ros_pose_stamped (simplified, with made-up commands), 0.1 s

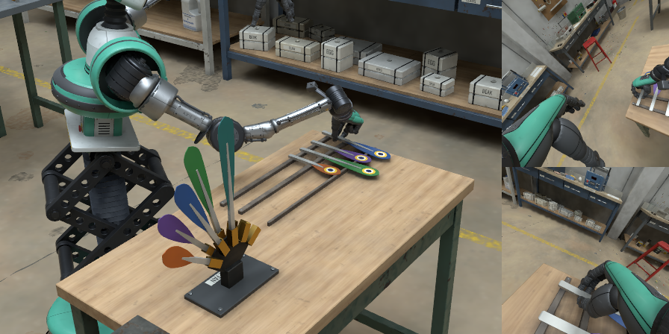R 662 -178 30, -14 27 -95, 84 54 3, 7, tips 15 36 124, 24 57 125, 5 58 125, -10 40 60, -20 39 54. L 528 17 351, 0 0 -100, -100 0 0, 96, tips 15 12 123, 21 -106 124, 4 -106 125, -13 -107 122, -28 -104 102. Base. Camera -138 -2014 1015, 24 85 -48, 95 -29 -4
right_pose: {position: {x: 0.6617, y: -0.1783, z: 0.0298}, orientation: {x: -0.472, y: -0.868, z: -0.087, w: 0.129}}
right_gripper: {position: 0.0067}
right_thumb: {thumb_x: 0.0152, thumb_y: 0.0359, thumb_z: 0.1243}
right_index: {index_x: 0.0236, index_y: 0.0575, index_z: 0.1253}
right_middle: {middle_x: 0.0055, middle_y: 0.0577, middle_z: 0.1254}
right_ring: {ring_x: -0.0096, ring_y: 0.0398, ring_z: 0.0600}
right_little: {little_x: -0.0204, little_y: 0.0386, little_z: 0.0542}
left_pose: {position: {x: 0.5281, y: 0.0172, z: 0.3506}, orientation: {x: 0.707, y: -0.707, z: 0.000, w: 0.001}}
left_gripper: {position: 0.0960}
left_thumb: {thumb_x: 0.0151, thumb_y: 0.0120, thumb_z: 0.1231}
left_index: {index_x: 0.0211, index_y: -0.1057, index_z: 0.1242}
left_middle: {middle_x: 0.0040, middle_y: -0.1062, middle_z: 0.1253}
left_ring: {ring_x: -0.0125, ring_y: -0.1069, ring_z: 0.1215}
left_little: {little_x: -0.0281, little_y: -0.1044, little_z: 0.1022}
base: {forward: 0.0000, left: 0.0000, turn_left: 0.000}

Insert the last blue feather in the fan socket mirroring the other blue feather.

right_pose: {position: {x: 0.6611, y: -0.1774, z: 0.0548}, orientation: {x: -0.461, y: -0.868, z: -0.150, w: 0.107}}
right_gripper: {position: 0.0000}
right_thumb: {thumb_x: 0.0172, thumb_y: 0.0558, thumb_z: 0.1165}
right_index: {index_x: 0.0217, index_y: 0.0474, index_z: 0.1214}
right_middle: {middle_x: 0.0052, middle_y: 0.0482, middle_z: 0.1209}
right_ring: {ring_x: -0.0098, ring_y: 0.0401, ring_z: 0.0598}
right_little: {little_x: -0.0198, little_y: 0.0384, little_z: 0.0541}
left_pose: {position: {x: 0.5277, y: 0.0169, z: 0.3509}, orientation: {x: 0.707, y: -0.707, z: 0.000, w: 0.000}}
base: {forward: 0.0000, left: -0.0001, turn_left: 0.000}
